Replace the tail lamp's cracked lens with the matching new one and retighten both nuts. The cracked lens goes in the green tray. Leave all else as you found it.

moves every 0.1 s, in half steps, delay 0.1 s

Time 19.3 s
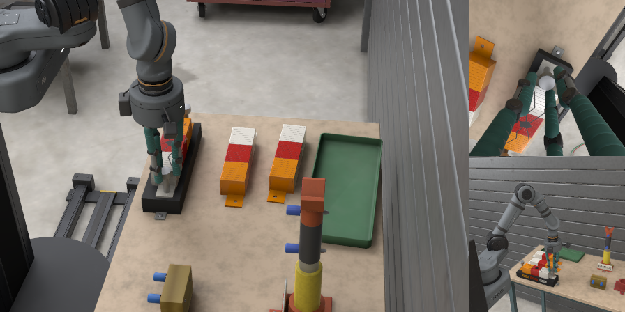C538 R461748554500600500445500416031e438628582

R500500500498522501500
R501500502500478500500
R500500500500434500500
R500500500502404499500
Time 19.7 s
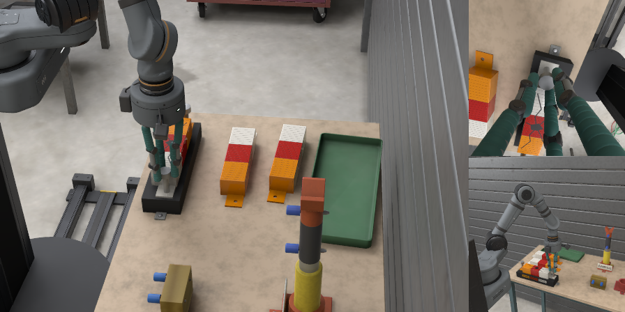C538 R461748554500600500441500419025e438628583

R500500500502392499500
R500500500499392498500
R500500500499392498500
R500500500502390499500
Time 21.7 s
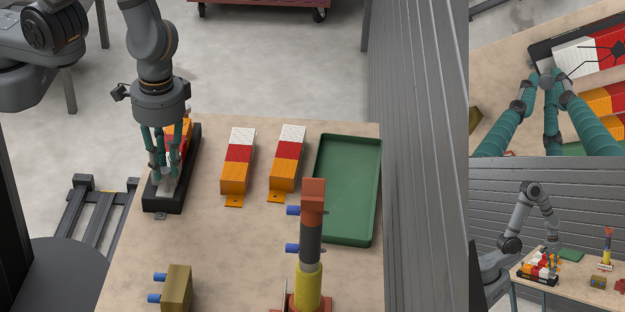C538 R461748553500600500453501588024e436624573

R498498501503392501500
R500498500503390501500
R500498500500390500500
R500498500499394498500
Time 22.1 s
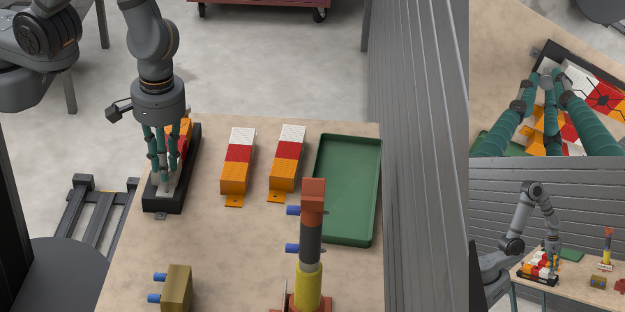C538 R461747553500600500406499534024e436623571

R500500500502408499500
R500500500502428499500
R500500500500458500500
hold
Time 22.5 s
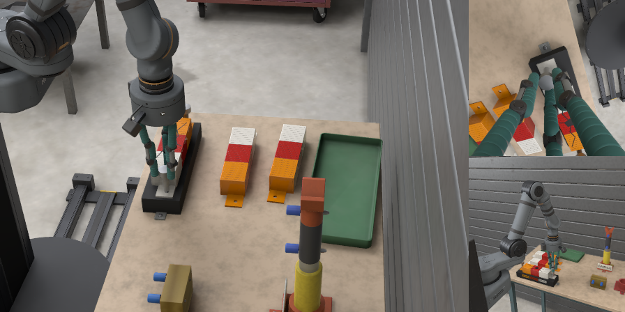C538 R461747554500600500404500473024e434623569

hold
hold
R500496500500512500500
R500490500500526500500
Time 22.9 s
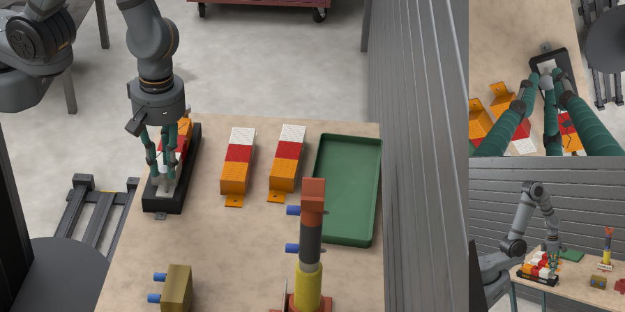C538 R461747554500600500404500471024e434623569

R500482500500546500500
R503478501500566500500
R509484499500582500500
R516494499500590500500
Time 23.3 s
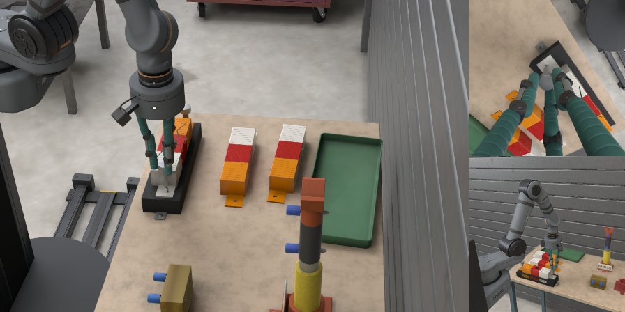C538 R462743554500600500401500512024e432622571

R521506498500592500500
R524512496498592501500
R525516495498592501500
R528518495500594500500
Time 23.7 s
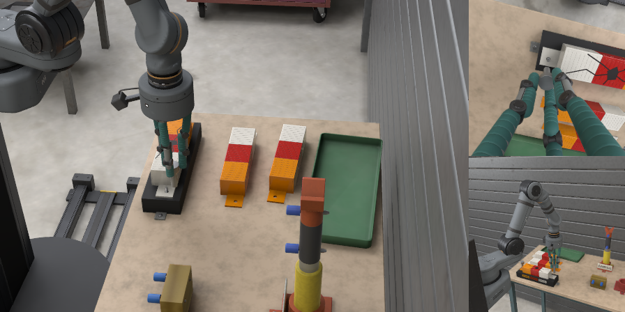C538 R466745553500600500432500573024e436623573

R528520495500594500500
R528520495500594500500
R528522495497594499500
R528524495497592499500
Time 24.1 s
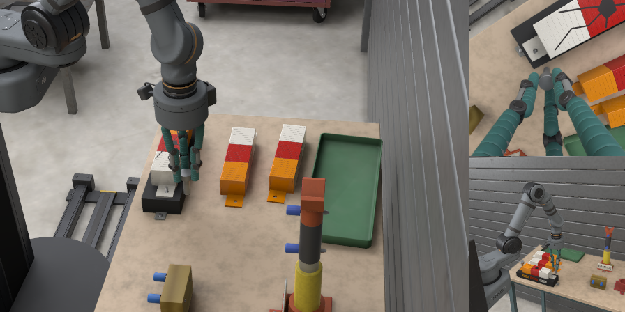C538 R473749552500600501497499600024e443627572

R527526496499590498500
R525526498499582498500
R521524498500562500500
R513522498500540500500
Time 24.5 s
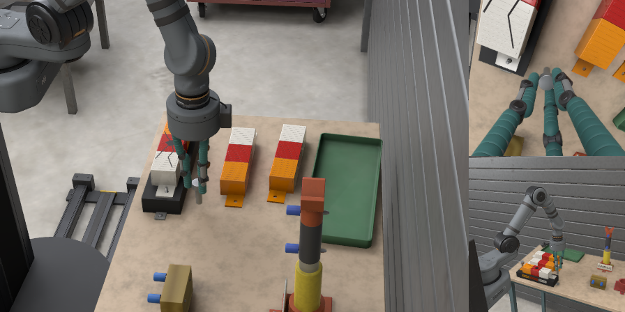C538 R478755551500600500558500582024e450633572

R504520499499520498500
R500516500
R500508500
hold
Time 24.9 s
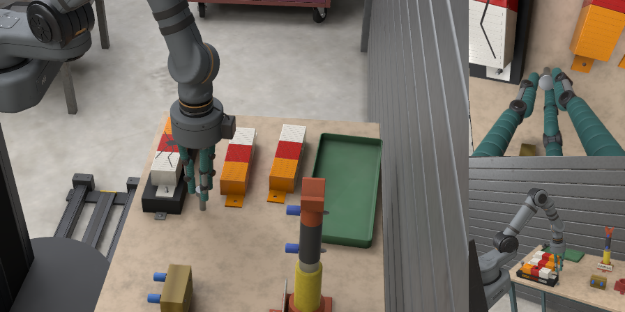C538 R479759551501600500568500573024e453636571

hold
R500502500500500500522
hold
R500502500
hold
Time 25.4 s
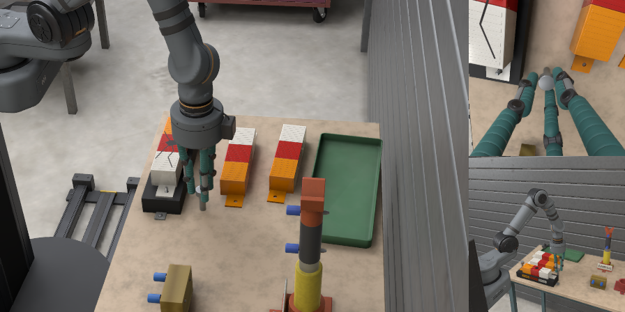C538 R479759551500600500568500573031e453636571

hold
hold
R500496500501504502500
R500486500501514502500
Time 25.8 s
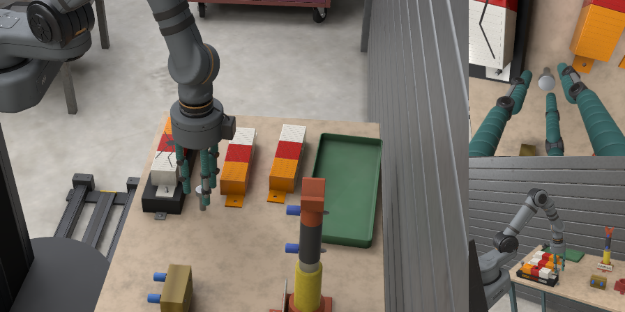C538 R479759551500600500568500573046e453636571

R501474502500526500500
R498466508500538500500
R495464525500552500500e482478541
R493468546498568501500
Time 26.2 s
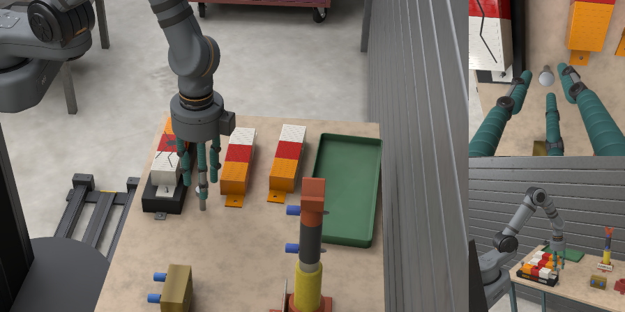C538 R479754552500600500581500559046e451633573

R488474568498582501500
R486478582498590501500
R484480588501594502500
R484480591501596502500
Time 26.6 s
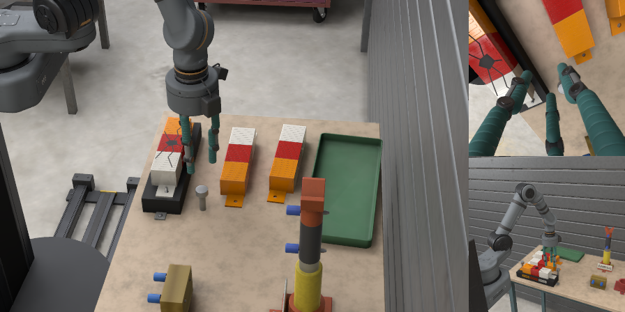C538 R477748565501600499600499504046e446628587

R483482593501596502500
R482484594501596502500
R482486594499594503500
R483488593499594503500
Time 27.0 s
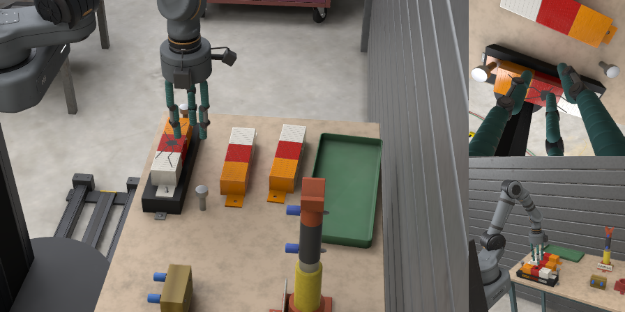C538 R473744586501600500577499436046e441624604

R486490587501586502500
R489490573500572500500
R491492554500556500500
R492496539501538502500
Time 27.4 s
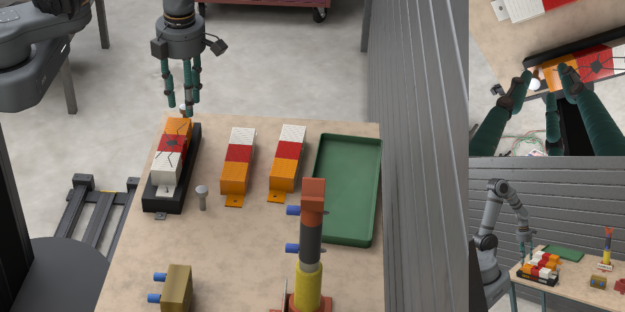C538 R470741605501600499524499403046e435621619

R496498522501522502500
R498500508500510500500
hold
R500500500
